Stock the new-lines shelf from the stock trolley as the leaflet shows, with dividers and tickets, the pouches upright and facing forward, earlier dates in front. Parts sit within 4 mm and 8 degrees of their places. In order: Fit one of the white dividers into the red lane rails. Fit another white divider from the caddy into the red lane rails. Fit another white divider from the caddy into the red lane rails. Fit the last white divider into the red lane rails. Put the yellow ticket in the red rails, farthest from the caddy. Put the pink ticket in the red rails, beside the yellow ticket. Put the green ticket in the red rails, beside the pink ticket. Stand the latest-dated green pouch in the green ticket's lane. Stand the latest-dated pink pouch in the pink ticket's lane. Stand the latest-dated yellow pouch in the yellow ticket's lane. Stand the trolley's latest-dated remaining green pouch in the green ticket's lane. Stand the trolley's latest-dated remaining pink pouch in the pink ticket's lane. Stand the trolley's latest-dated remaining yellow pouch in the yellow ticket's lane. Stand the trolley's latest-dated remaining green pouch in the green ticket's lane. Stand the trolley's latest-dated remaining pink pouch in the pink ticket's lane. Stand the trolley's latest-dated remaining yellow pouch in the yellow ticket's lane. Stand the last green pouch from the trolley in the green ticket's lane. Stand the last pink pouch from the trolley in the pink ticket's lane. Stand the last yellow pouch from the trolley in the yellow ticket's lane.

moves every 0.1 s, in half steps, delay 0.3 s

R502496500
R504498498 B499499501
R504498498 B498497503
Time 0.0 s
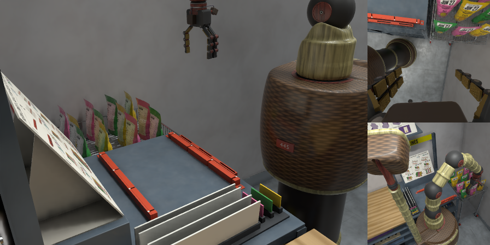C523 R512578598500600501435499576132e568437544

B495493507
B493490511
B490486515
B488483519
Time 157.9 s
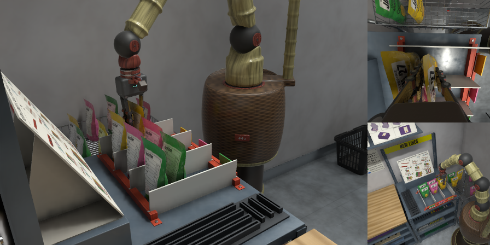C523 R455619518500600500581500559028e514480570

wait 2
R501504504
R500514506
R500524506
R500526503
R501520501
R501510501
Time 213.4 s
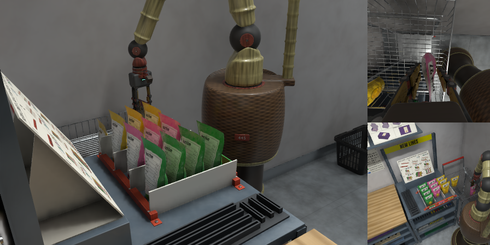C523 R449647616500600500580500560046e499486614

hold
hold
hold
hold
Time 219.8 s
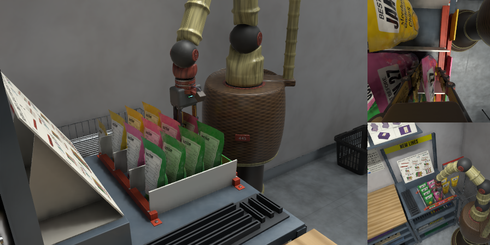C523 R498623508500600500581500559042e534475567

R490372510
R471380519
R435418539501502499500
R402464559503504500500
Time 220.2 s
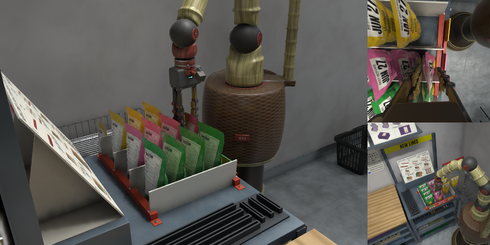C523 R497601510500600499581501559045e540467578

R380494571503504500500
R376498572500504500500
R377498574500504500500
R381496575501504501500
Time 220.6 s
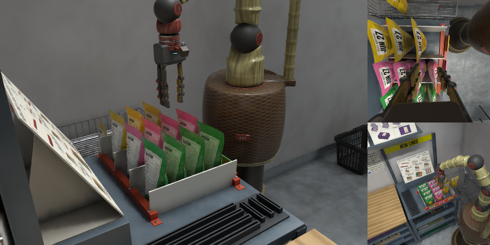C523 R480594519500600500582500558046e537464584

R381498575503504503500
R382502572503506503500
R387522570
R393544567500504503500
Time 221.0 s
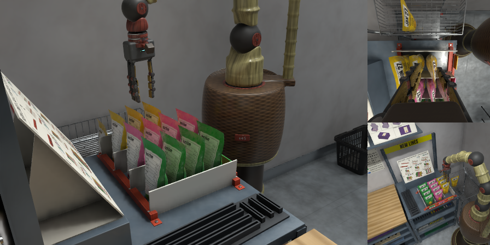C523 R456594534501600499583500555046e526467586

R402570562500504503500
R410586556500506503496
R419592551
R428586546503504503500
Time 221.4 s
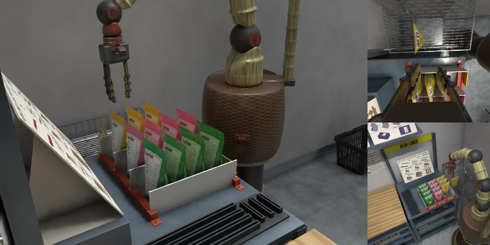C523 R433602547501600499585499552046e511473587

R444566536501502504510
R462544527500502503503
R481520515
hold
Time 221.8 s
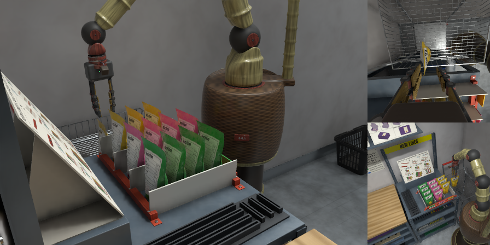C523 R418620556501600500587499550042e496485586

hold
hold
hold
hold
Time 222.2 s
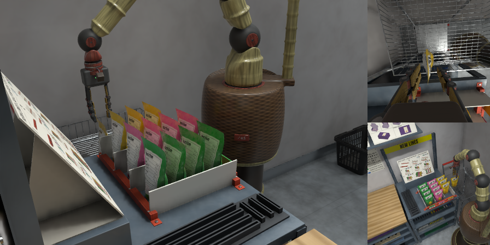C523 R416622557500600500587500550046e493487586

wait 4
R504496502
hold
hold
R503496500
hold
hold
R501516501
R500538500
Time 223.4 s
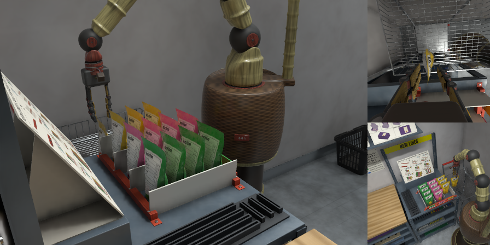C523 R416622557500600500587500550046e493487586

R500560500500502500500
R499568499
R501574501
R504574502
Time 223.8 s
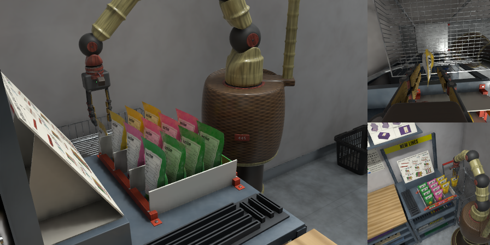C523 R416629557500600500587500549046e490490585

R503564503
R501554501
R501544501
R503536500500500503481
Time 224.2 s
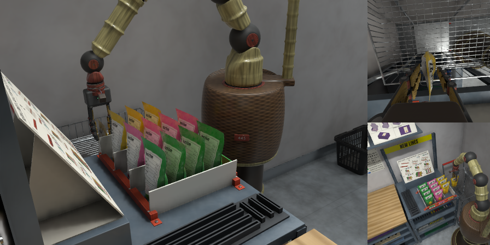C523 R416645557501600500587499549046e484499583

R504520502
hold
hold
hold
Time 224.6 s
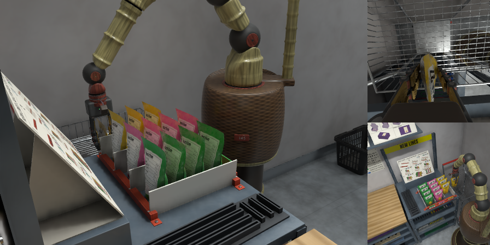C523 R416653557500600500587500549046e481504581

hold
hold
hold
R501492501
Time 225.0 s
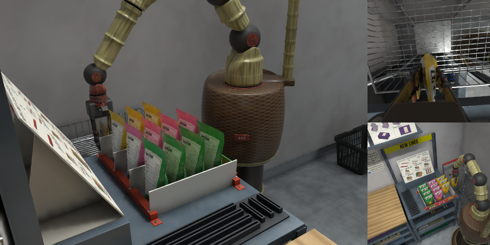C523 R416653557500600500587500549028e481504582

R501472501
R503446503
R501408501
R504382502
R513364499
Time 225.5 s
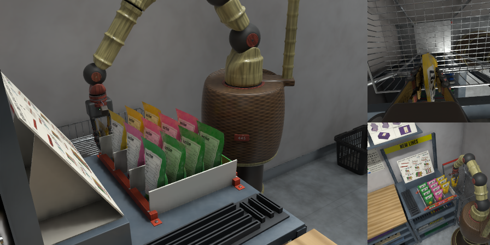C523 R416650557500600500587500549028e483501582

R531364501
R561376498500498497500
R591394497500496497500
R616418495500494497500
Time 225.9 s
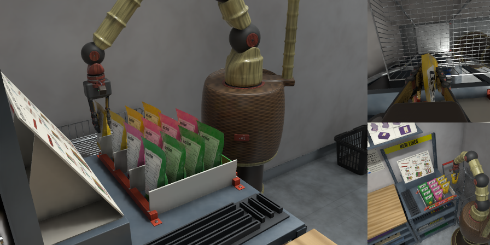C523 R418624557499600500587501549028e495486586

R626430494501494499500
R633440490501494499500
R632442486500494497500
R630448475500494497500
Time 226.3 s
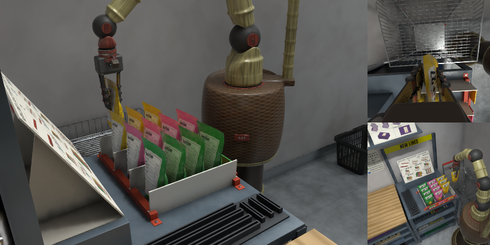C523 R435607556499600499586501552028e515471591

R625456457500494497500
R618470433500492497500
R605490419
R576528426502496496500
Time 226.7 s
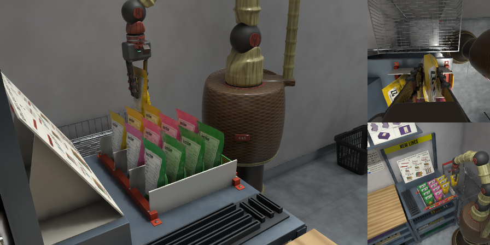C523 R461597552498600500584502555028e536463595

R548566446
R522592474499498496500
R507594493
R501578501
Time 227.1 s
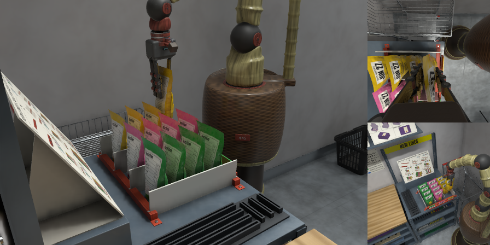C523 R480598537499600501581500558028e539463591

R501558501
R501530501
R503510503499500501500
hold
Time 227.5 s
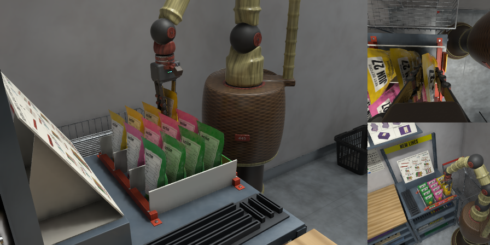C523 R481616534500600501581499558028e532469583

hold
hold
hold
hold
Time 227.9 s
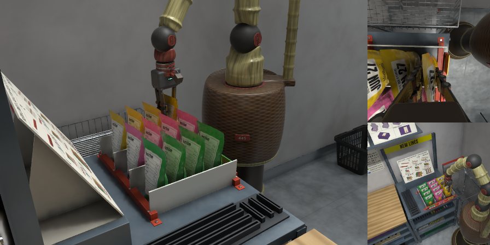C523 R482619535500600500581500559028e531470583

R501496501
R501496501
hold
hold
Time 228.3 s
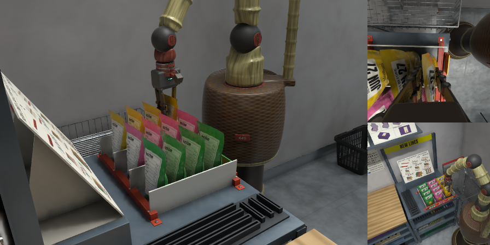C523 R481619535500600500581500558028e531470582

R501506501
R501516504
R501524504
R500526503
R501520501
R501510501
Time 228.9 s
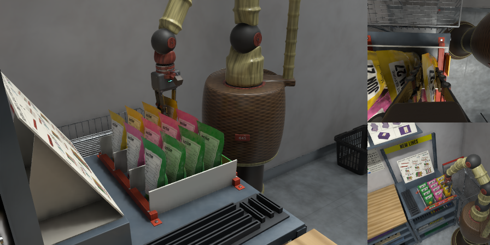C523 R481622535500600500581500558028e529471581

R501502501
R503500503500500500514
hold
hold
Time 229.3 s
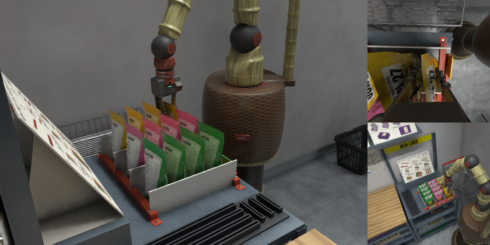C523 R481625535500600500581500558028e527473579

hold
R504498502
hold
hold
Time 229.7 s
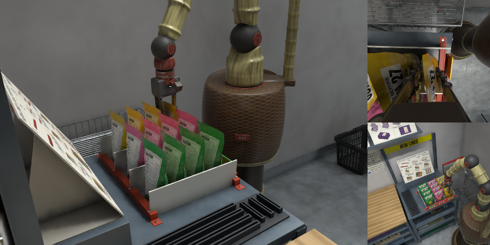C523 R481626535500600500581500558039e527473579

hold
hold
hold
R503496503
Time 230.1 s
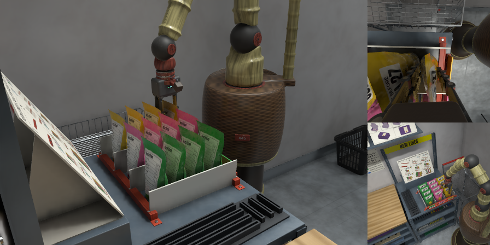C523 R481626535500600500581500558042e527473579

hold
hold
hold
hold
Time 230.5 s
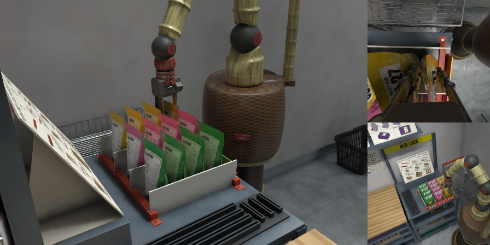C523 R481626535500600500581500558042e527473579

R501476501
R503452503
R501418501499500501500
R504396504
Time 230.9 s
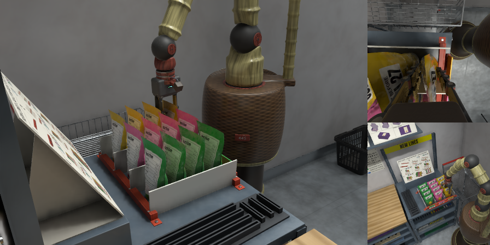C523 R481623535500600500581500558042e528472580

R497376506
R490378518501500499540
R463404545501500499540
R438440574501500499540
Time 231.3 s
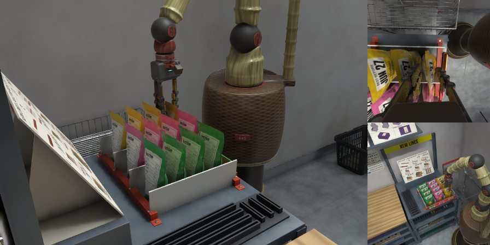C523 R481602536499600499581501558042e538465589

R421474594501500499540
R413490600501500499540
R412500602503500500540
R413502600501500501540
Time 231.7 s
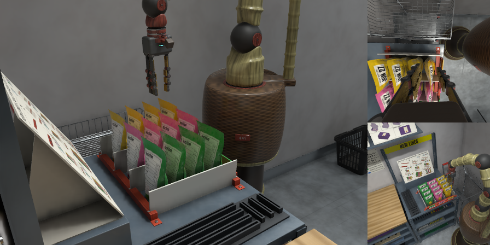C523 R471592548500600499581501558043e540461597

R416508601501500501540
R417514602503500503540
R416524601503500503540
R417530599503500503540
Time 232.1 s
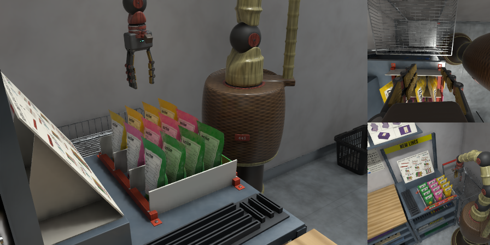C523 R453593568501600499581500558075e532463600

R422534592501500501540
R431534584
R447526566
R466518546
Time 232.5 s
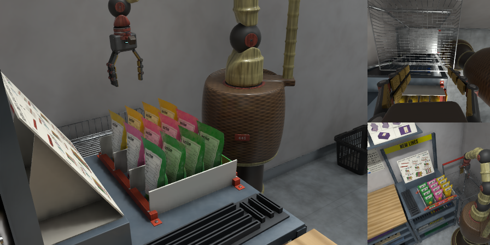C523 R434599589501600499581500558114e519467604

R484508524
hold
hold
hold
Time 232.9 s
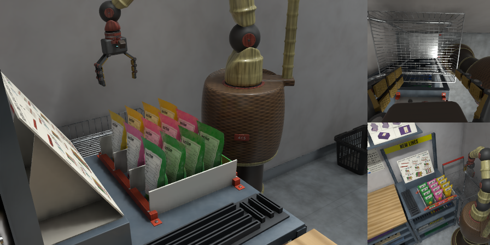C523 R428603597501600499581500558132e512471606

hold
hold
hold
hold
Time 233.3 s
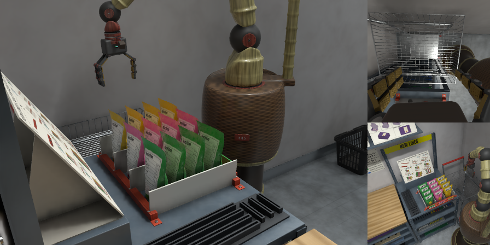C523 R428603597500600500581500558132e511471606

hold
hold
hold
hold
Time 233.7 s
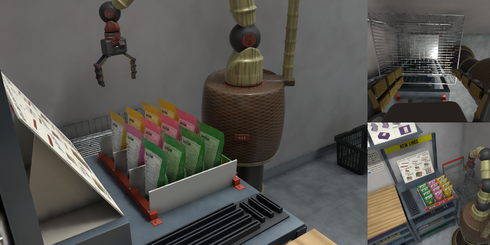C523 R428603597500600500581500558132e511471606

hold
hold
hold
hold
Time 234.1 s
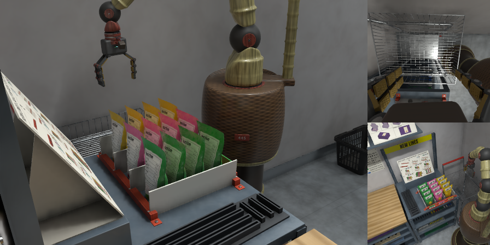C523 R428603597500600500581500558132e511471606

done
